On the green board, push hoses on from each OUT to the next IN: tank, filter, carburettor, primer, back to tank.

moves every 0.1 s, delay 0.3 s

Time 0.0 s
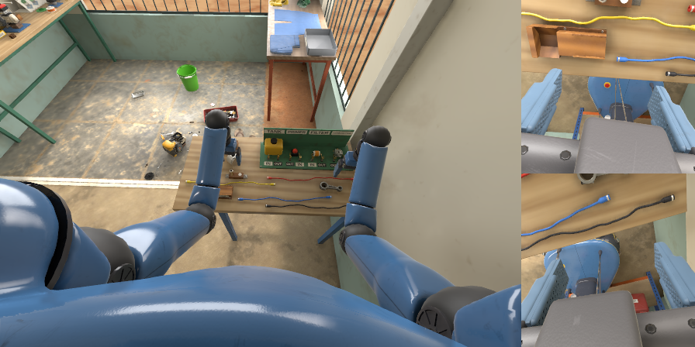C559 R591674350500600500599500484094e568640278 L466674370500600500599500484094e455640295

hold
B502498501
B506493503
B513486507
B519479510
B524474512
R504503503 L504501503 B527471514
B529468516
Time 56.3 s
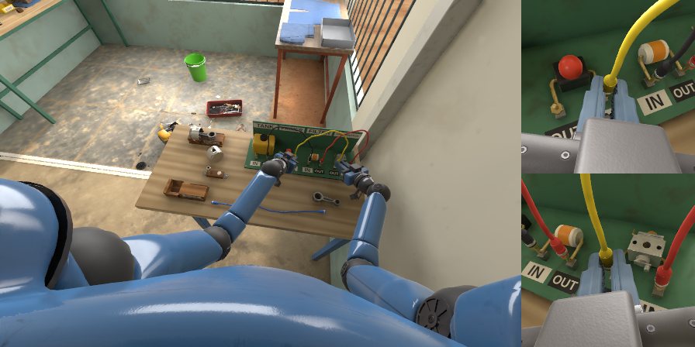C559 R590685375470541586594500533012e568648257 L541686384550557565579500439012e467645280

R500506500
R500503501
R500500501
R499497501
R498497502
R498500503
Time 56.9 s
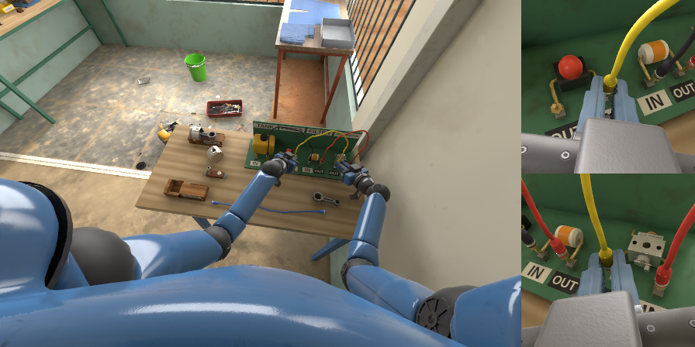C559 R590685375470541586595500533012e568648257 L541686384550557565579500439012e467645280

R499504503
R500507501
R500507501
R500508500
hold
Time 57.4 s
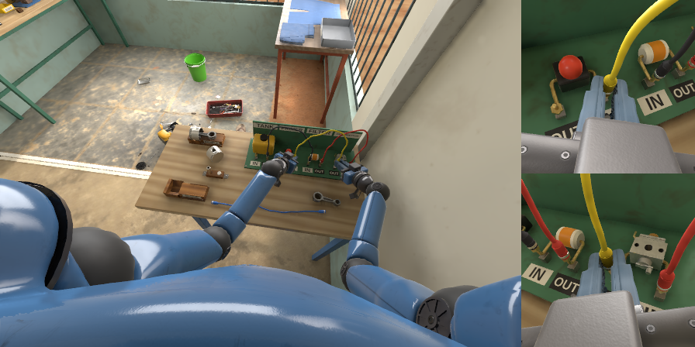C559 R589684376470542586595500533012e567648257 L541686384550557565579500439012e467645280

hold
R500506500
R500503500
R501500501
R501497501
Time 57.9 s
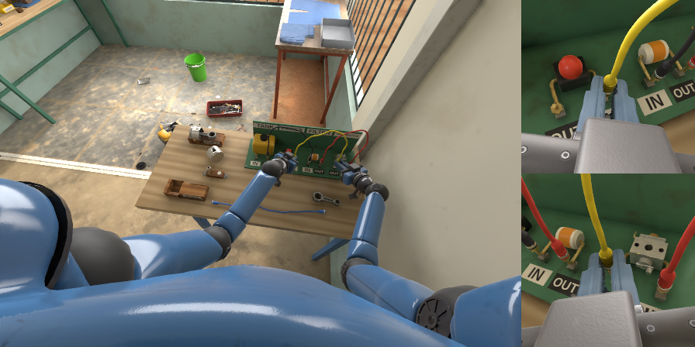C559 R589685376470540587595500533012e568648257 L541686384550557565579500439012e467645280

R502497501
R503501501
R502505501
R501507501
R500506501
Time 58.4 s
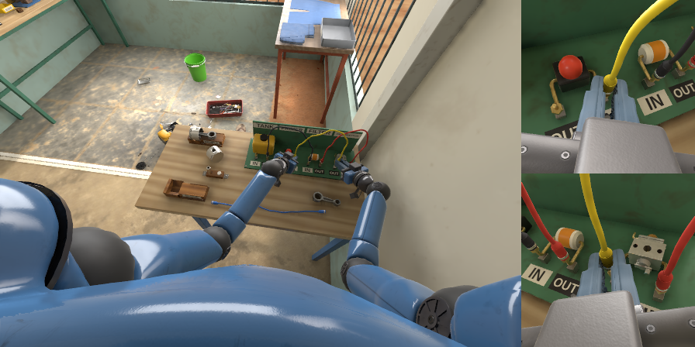C559 R590684376470542586595500533012e567648257 L541685384550557565579500439012e467645280

R501506501
R501506501
hold
hold
R500511500498501500500 L500508500
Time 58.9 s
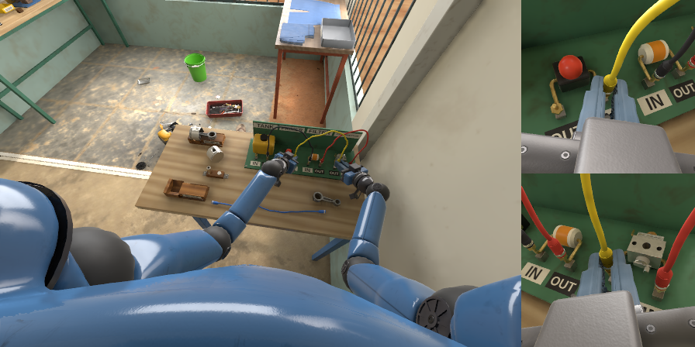C559 R590685376470541586594500533012e568648258 L541686384550557565579500439012e467645280

R500516500497501499500 L499511500
R500520499 L499517499497500502500
R500524499495500499500 L499522499496500503500
R500526499 L499525499495500504500
R500526499 L499528499
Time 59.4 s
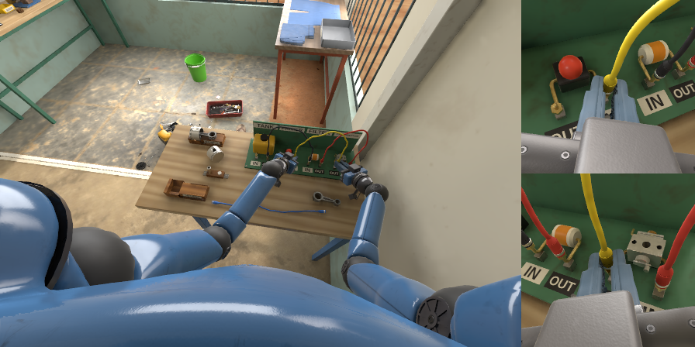C559 R590686377471540587595500532012e569648259 L541686384551556566579500439012e467645281

R500525499 L498529499
L498530499493500505500
hold
hold
R500523499
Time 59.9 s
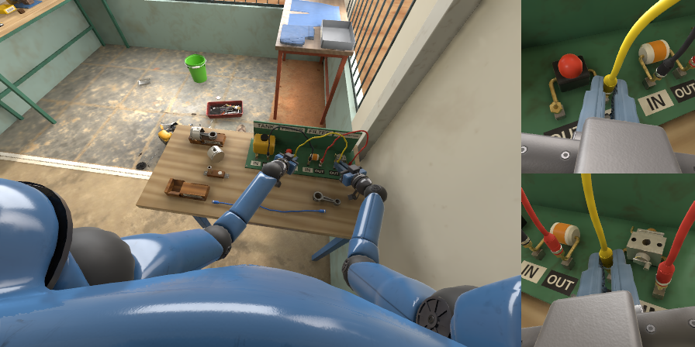C559 R591688378471539587595499532012e570647261 L542687386551554567579500439012e468645283

R500523499493500499500
hold
hold
R500520499 L499522499494500504500
R500516499494500500500 L499518499495500504500
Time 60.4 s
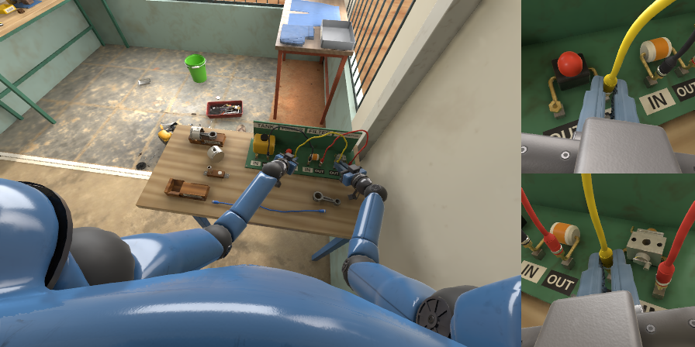C559 R591688378471540587595499532012e570647261 L542688386550556566579500439012e469645283

R500511499496500500500 L499511499496500503500
R500505500497500500500 L499505499497500502500
R500501500 L500501500
R500498500499500500500 L500498500499500501500
L500497500
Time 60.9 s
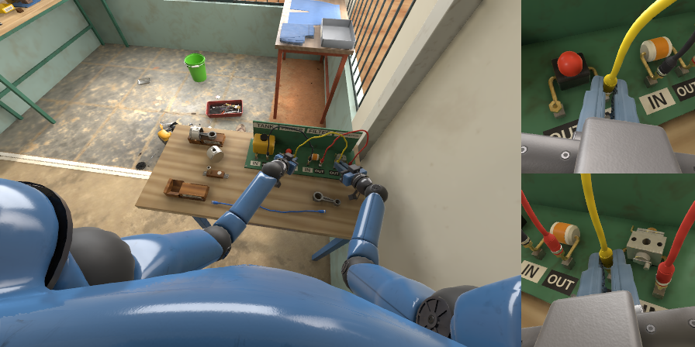C559 R590687376471541587595500532012e568648258 L541687384550557565579500439012e467645280

hold
hold
R500498500500500500514 L500497500500500500514
hold
hold
hold
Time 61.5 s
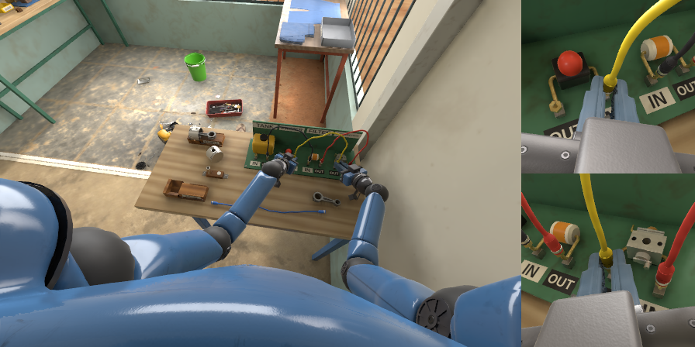C559 R590687375471542586595500532012e567648257 L540687383549558565579500439012e467645279

hold
R499501499
R500500498 L498501498
R501499495 L497499495
R502497490499499499500 L493496492
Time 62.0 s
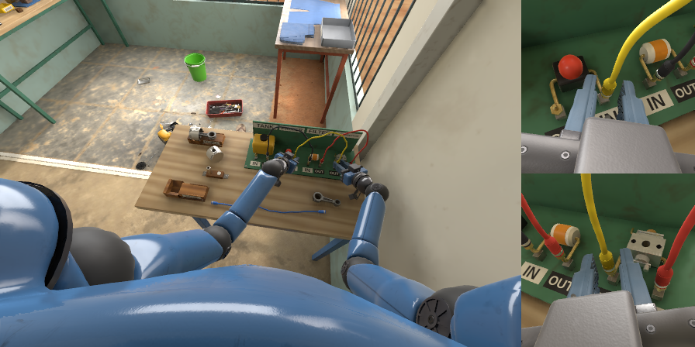C559 R590687376471542586595500532026e568648257 L541686384550558565579500439026e467645280

R502495485498498497500 L489494488499501502500
R499495483497497495500 L484494485498503505500
R496497483494495492500 L479496484497505508500
R494499484492494489500 L476498485496506511500
R492501484491493487500 L475500486495507512500
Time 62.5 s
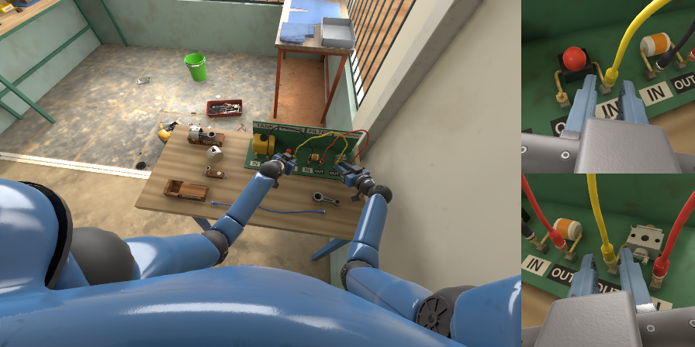C559 R590685372470544585594499534026e566649254 L538685380549559564579501439026e464647276

R491501485491492487500 L475501486494507513500
R490501485490492487500 L474502485494507513500
R490501485490492486500 L474501485495507513500
R490500485490492486500 L474501485495507513500
R491500485490492487500 L474502485494507513500
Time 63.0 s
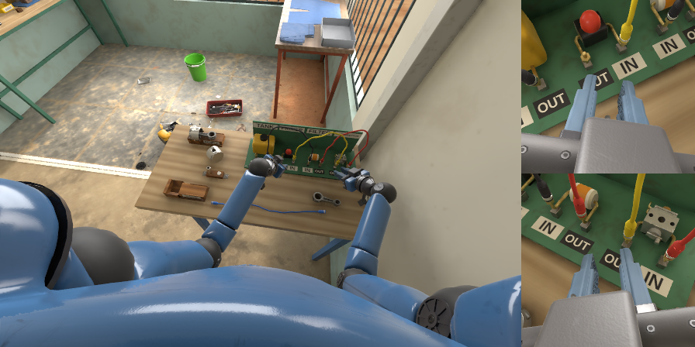C559 R587684363472562573588486546026e564650250 L524683372542573553570511429026e460649271

R491501485491492487500 L475502486494507513500
R490502485491492487500 L475501486495507513500
R490501485490492487500 L474501485495507513500
R491501485490492487500 L474501485494507513500
R491501485490492487500 L474501486494507513500
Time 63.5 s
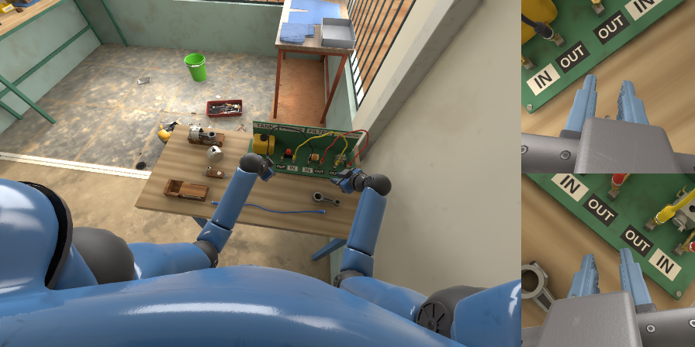C559 R582685354481580556574474562026e561650249 L510684363529587540556519419026e458649270

R490501485490492486500 L475501486495507513500
R490500485491492486500 L475501485495507513500
R491501485491492487500 L474501485494507513500
R491501485490492487500 L474501485494507513500
R490501485490492487500 L475501485495508513500
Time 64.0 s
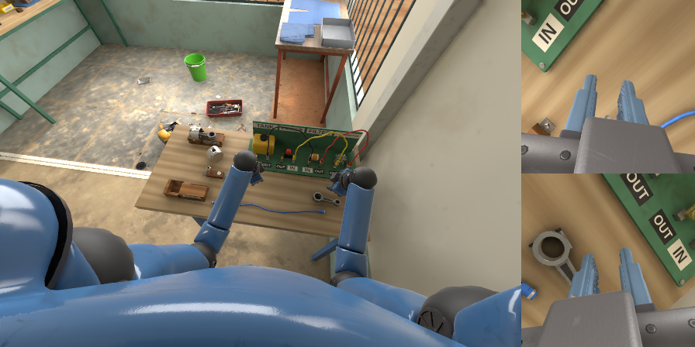C559 R576685346496593537556471578026e558650249 L495685355511595528538522410026e456649269

R490500486490492487500 L475501485495508513500
R491501485490492487500 L474501485495507513500
R491501485491492487500 L474501486495507513500
R491501485491492486500 L474501486494507513500
R491501485490493486500 L475501485495507513500
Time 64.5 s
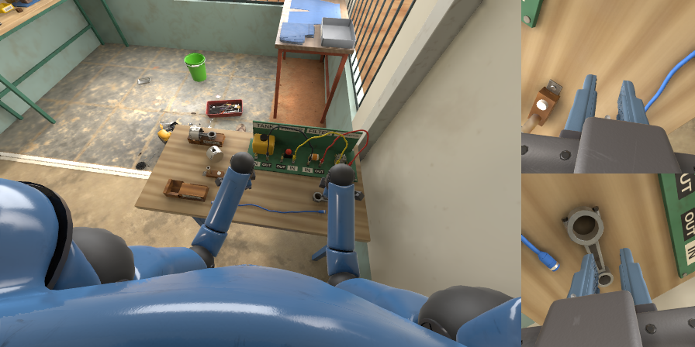C559 R571686338514596522538474589026e556650249 L482685348492598519521521404026e455650266

R490501484490493487500 L475501485495507513500
R490500485490492487500 L474501485495507513500
R491501485491492487500 L475501486495507512500
R492501487492493489500 L478501487495506511500
R494500489493495491500 L482500489496505509500
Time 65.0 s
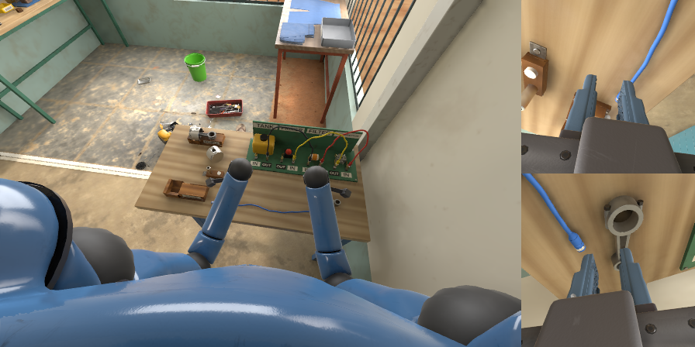C559 R565686329539592507516486598026e553650248 L466686339468594512501513401026e453651262

R496500493495497494500 L488500492497503507500
R497500496497498496500 L493500496498502504500
hold
L499500500500500501500
L500500500
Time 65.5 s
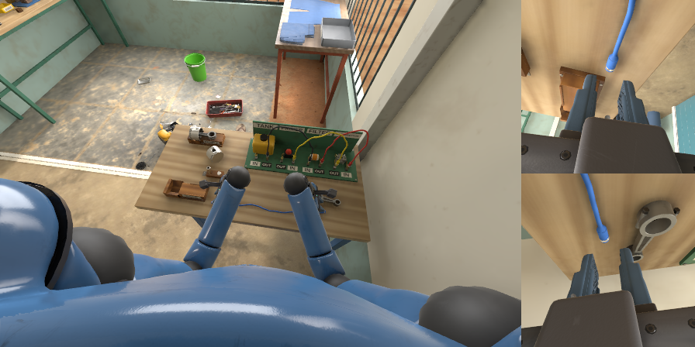C559 R561686323556583500503498600026e551651247 L455686333452587509489504401026e451651257

R500500500
R501502500 L500501500
R503505500 L498505500
R505509500 L496510501499501500500
R507513500500501501500 L494514501498502500500
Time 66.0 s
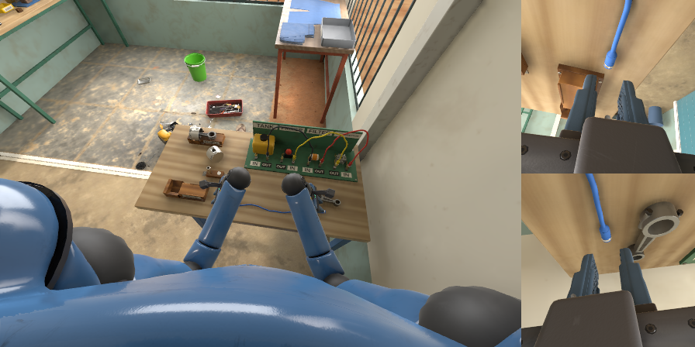C559 R561687322557582499502499600026e551650247 L454686332451586509488503401026e450651256

R509516499 L493516501
R509516499500501500500 L493516502499501500500
R508513500 L493515501
R506510501 L495511501
R504508500 L496508500
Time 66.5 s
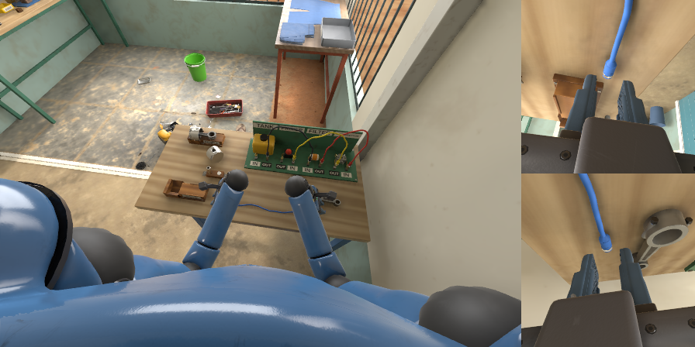C559 R564692322557582499503499600026e552651246 L452692333451587508486501401026e450651255

R503505499 L497505500
R502502499 L498503500
hold
hold
R500500500500500500474 L501499500500500500474
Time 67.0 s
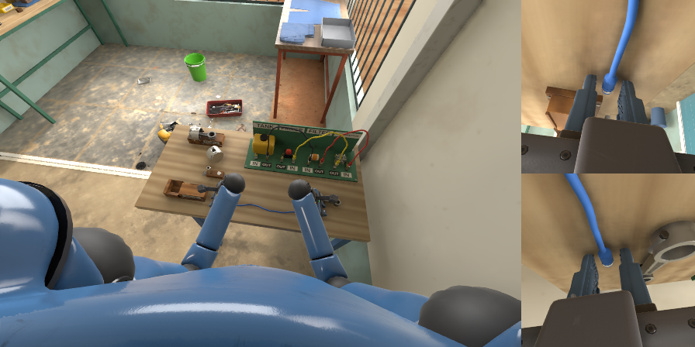C559 R567698322557582498504499600026e553651245 L449698333451587508486501401026e449651254

hold
hold
hold
hold
hold
hold
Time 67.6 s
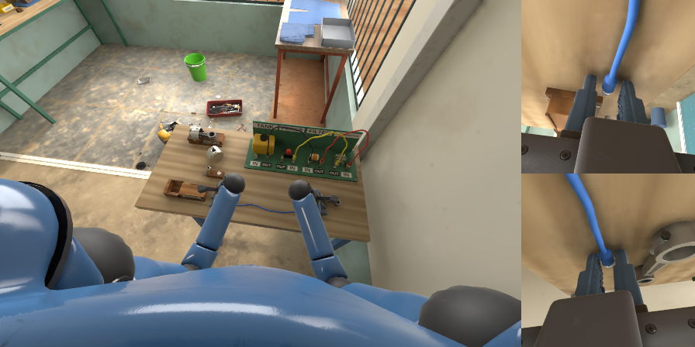C559 R568698322557582498504499600012e553651245 L449698333451587508486501401025e449651254

hold
R499493500500500501500 L500494499500500499500
R498486499500500504500 L501487498499500497500
R498479496501500507500 L501479496499500493500
R498473495502499510500 L501472495501501490500
R497471495504498513500 L502470495502502487500
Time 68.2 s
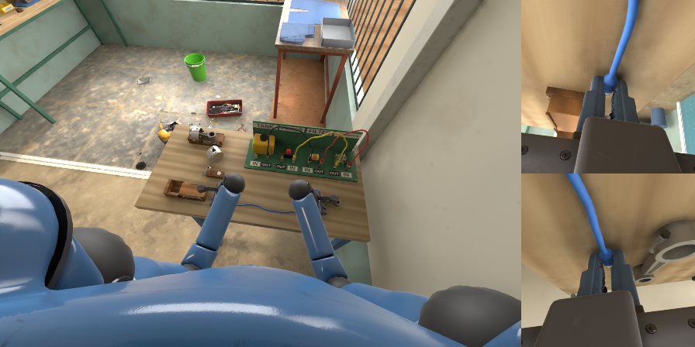C559 R567697322556583498504500600012e553651245 L449697333451587508486501401012e449651254

R497472496505498515500 L502472495503502485500
R498476497506498515500 L502476497504501484500
R498480499507498515500 L502480499505501483500
R497484500507498516500 L503484499505501483500
R496487501506499516500 L504487500504501484500
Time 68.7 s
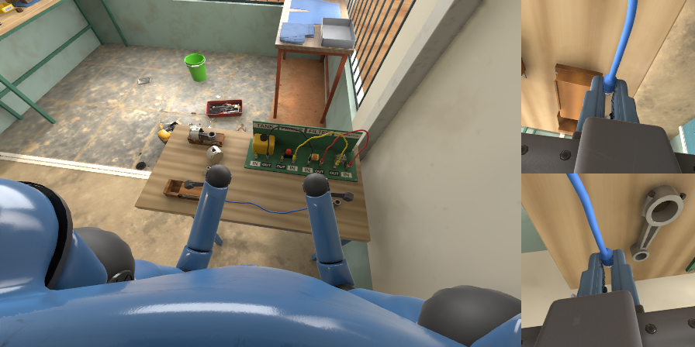C559 R566683320537593505502494600012e554651241 L450683331471595511484506402012e448651251

R494491505506502516500 L506491504504499484500
R492495510505504515500 L509495509503497484500
R490498517505507514500 L512498515503494486500
R487500522505509513500 L515500521503491487500
R485501526506511512500 L517501524503490487500
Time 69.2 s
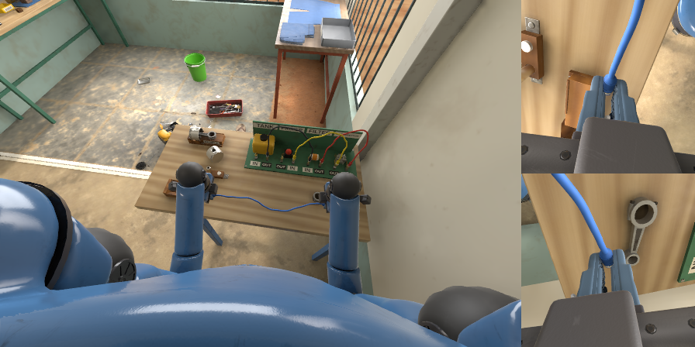C559 R564675321508598518505482598012e555651238 L452675332503598519487519403012e448651248

R484501527506512512500 L518501525503490487500
R484502527506512512500 L518501526503490487500
R484502528506513511500 L518502526503489487500
R484501527506513511500 L518502525503489488500
R484501527506512512500 L518501525503490488500
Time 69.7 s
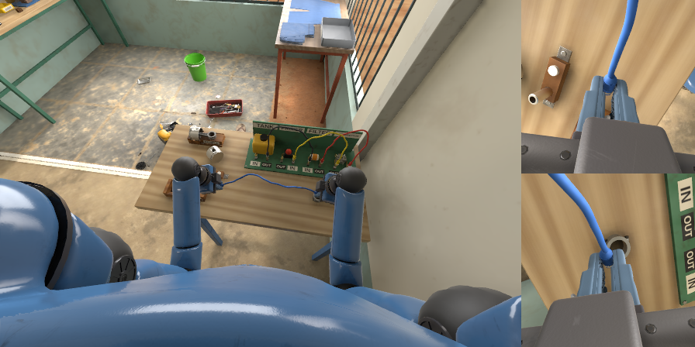C559 R557674333488595529527475593012e556651243 L461675342524593526509525404012e448651253

R484501528506512512500 L518501526504490487500
R484502528506512511500 L518502526504489487500
R484502527506512511500 L518502525503489488500
R484501527506512512500 L518501525503490488500
R484501527506512512500 L519501525503490487500
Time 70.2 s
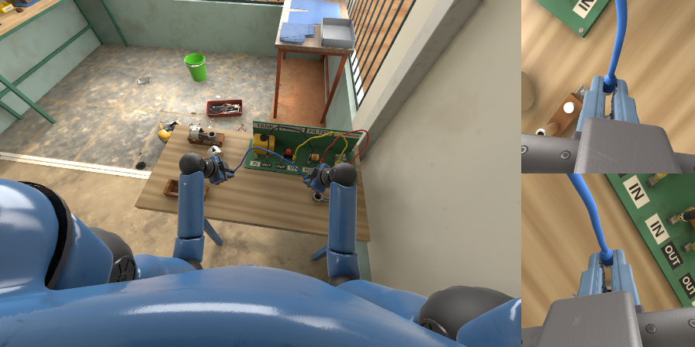C559 R549675347477588542552475582012e556650248 L470676356538585536532525409012e448651259

R484502527505512511500 L519502525503489487500
R484502527505512511500 L518502526503489488500
R484501528506513511500 L518501526503490488500
R484501527506513511500 L518501525503490488500
R484501527506512511500 L518502524503490488500
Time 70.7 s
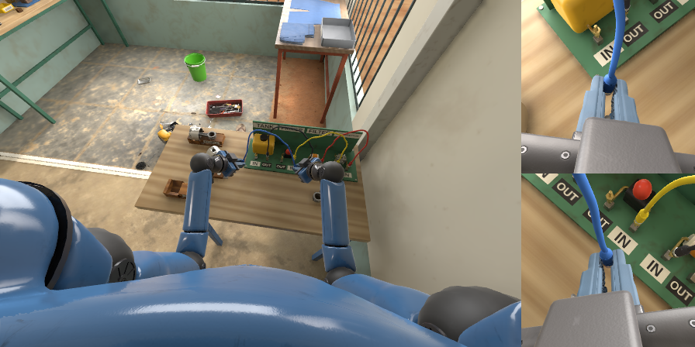C559 R539677364470576558576482562012e555650252 L482677372549570551558517420012e449651263

R485502525506511511500 L516503523503490489500
R487504522505510510500 L514504521503491490500
R491505516504508507500 L511505515503493493500
R494507510502505504500 L507506509502496495500
R497506505501502502500 L504506504
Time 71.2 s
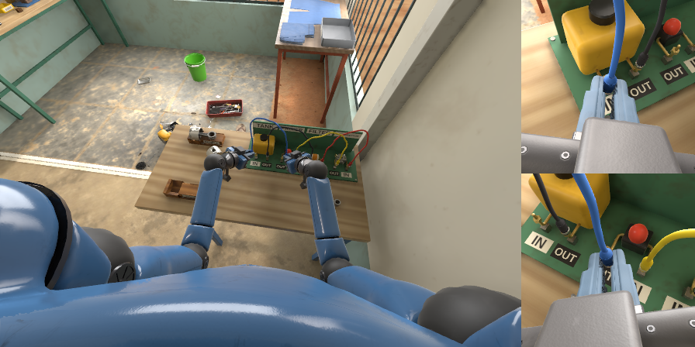C559 R530678380471562573591495541012e553649257 L492678386553556564575505434012e451650269

R499504501 L501504501
L500502500
hold
R500500500
hold
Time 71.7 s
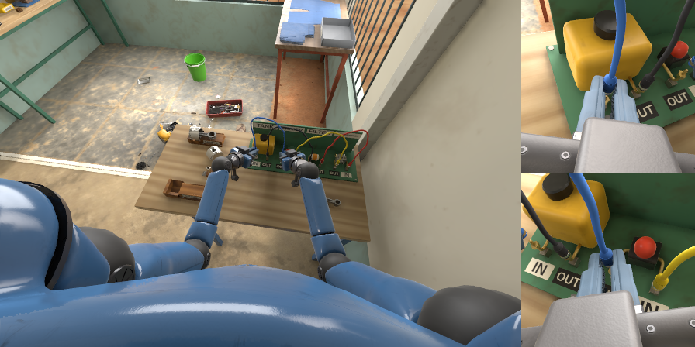C559 R527681385473557578595501533012e552648260 L496681391552549569580500440012e452649271

hold
R500501500 L500501500
R500504500 L500503499499499500500
R501506500500500499500 L501506499
R501507500 L501508499
R500507500 L500507500
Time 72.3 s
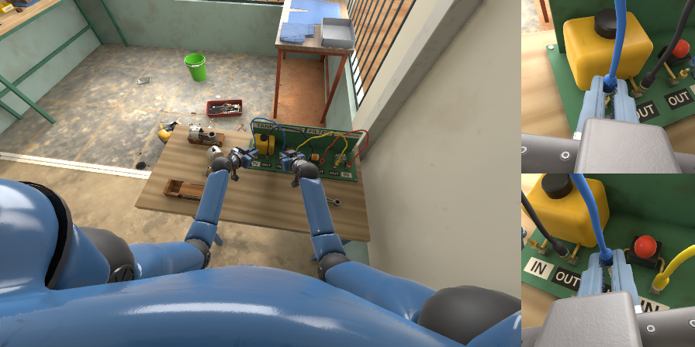C559 R527682385473557578594501533012e552648260 L496682391552550569580500439012e452649271

R500507500 L500506500
R500507499 L500505500
R500508499 L500506500
hold
hold
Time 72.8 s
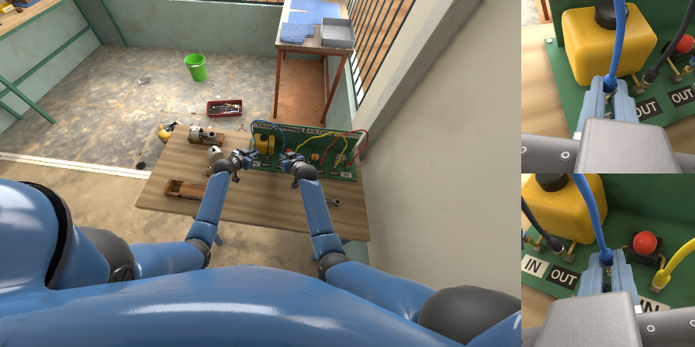C559 R527685386473556578594500533012e552648261 L496685391552549570580500440012e452649272

R500510500498500500500 L500508500
R500514500497500499500 L500511500498501501500
R500518499 L500515500497501502500
R500521499496500499500 L499520499496500502500
R500522499 L499523499495500502500
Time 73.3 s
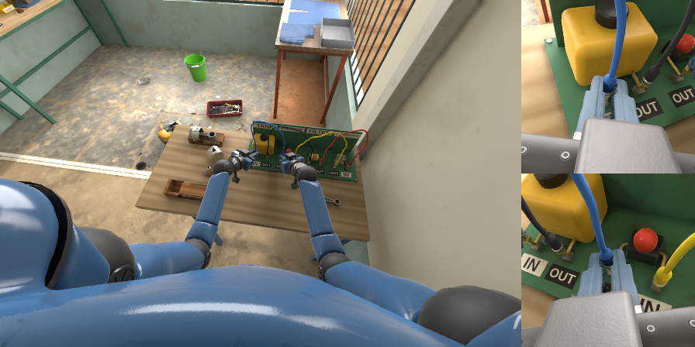C559 R527686386473556579595500533012e552648261 L496686391552549570580500440012e452649272

R500523499494500499500 L499526499494500503500
L499527499
L499524499
hold
hold
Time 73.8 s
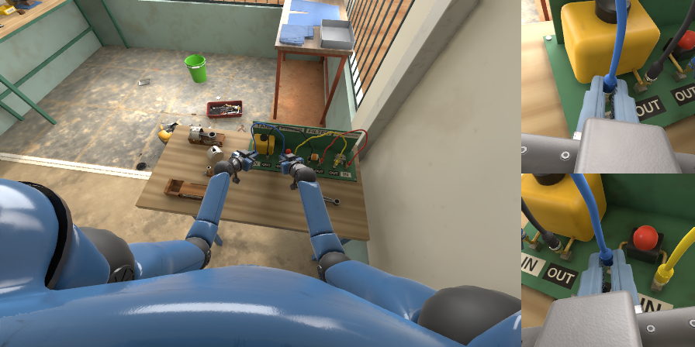C559 R527687388474555580595499532012e552648263 L496688393552548570580501440012e452649275

R500520499494499498500
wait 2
R500517499 L499520499
R500514499 L499516499495501503500
R500509500496500499500 L500511499496501502500
R500504500497500500500 L500505500497500501500
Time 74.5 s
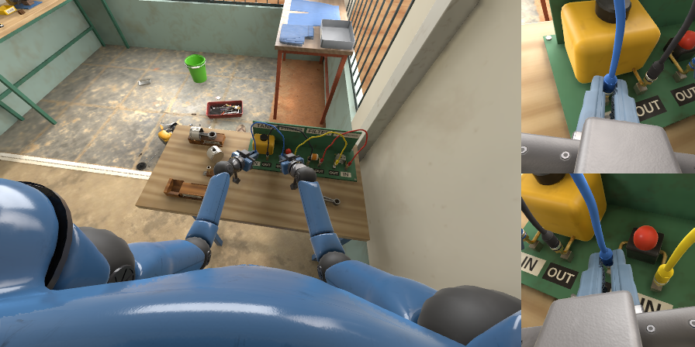C559 R527687388473555579595499532012e552648264 L496688393552548570580500440012e452649275

R500501500498500500500 L500501500
R500498500 L500498500
L500497500
L500497500501500500500
hold
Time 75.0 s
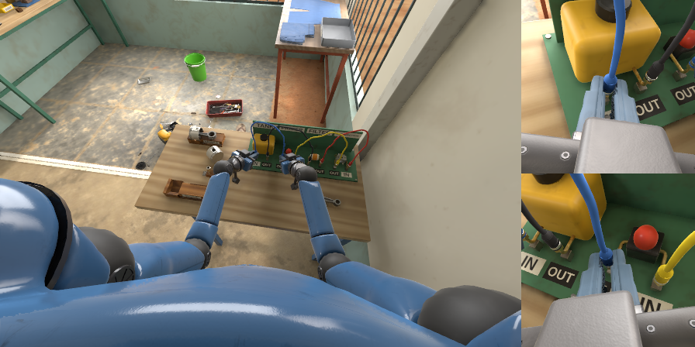C559 R527687385473557578595500532012e552648260 L496687391552550569580500440012e452649272

hold
R500498500501500500514 L500497500501500499514
hold
hold
L500500499500500500500
R500501499 L499502498
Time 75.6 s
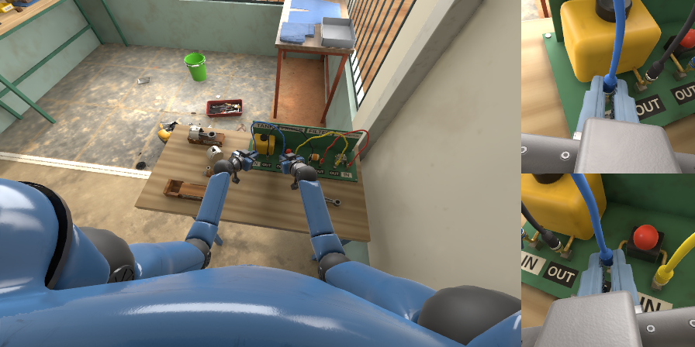C559 R527687385473557578595500532012e552648260 L496687390552551569580500440012e452649271

R500499497 L498500497
R502496494 L496498494
R504492488 L492492489
R506487482 L489487484
R508481477 L486483479
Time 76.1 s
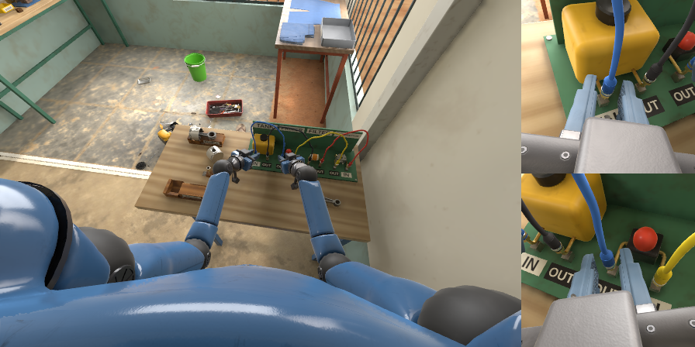C559 R527686385473557578595500532026e552648260 L495686390552550569580500440026e452649271

R510477474 L483480476
R510475471 L481478474
R510474471 L481477474
R510475473 L482477476
R509478476 L484480478
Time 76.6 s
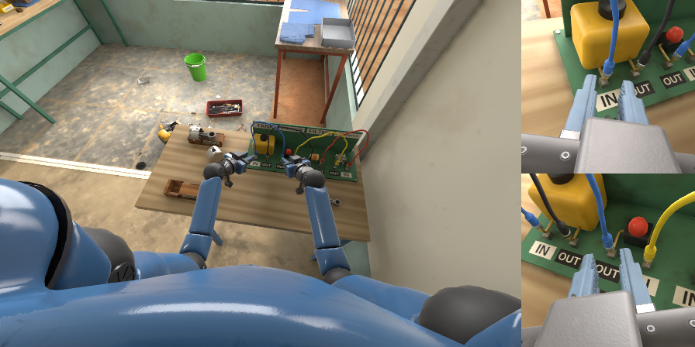C559 R531679376474557578595500532026e554650249 L490680382552550569580500440026e449651261

R506484482 L489486484
R504490489 L493491490
R502496496 L496495496
hold
R500500500
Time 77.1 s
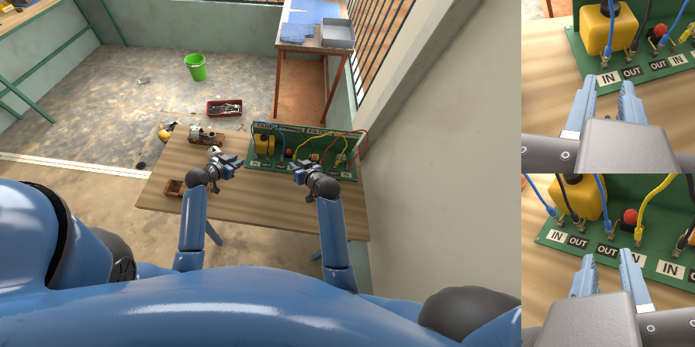C559 R536665360474557578595500532026e555651237 L479667368552550569580500440026e448651249

hold
hold
hold
hold
hold
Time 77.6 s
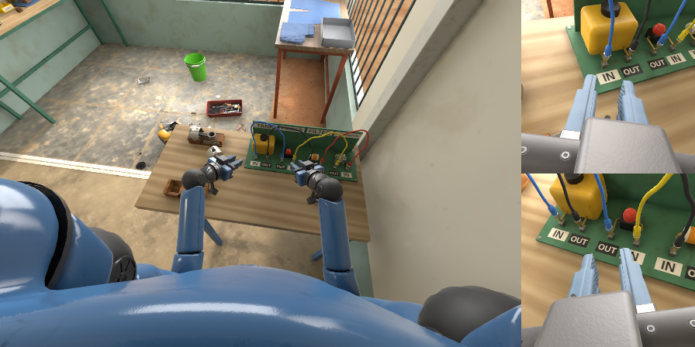C559 R536664359474557578595500532026e555651236 L478666367552550569580500440026e448651248

hold
hold
hold
hold
hold
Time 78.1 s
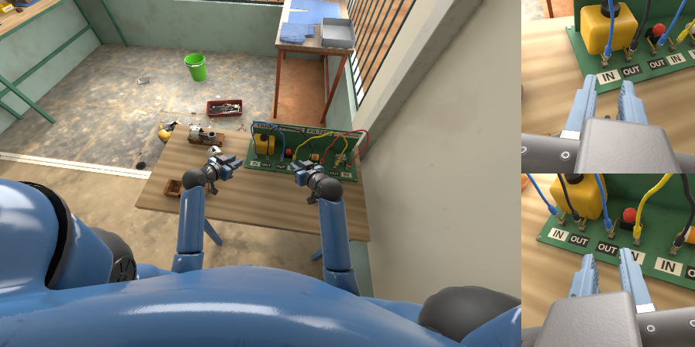C559 R536664359474557578595500532026e555651236 L478666367552550569580500440026e448651248

hold
hold
hold
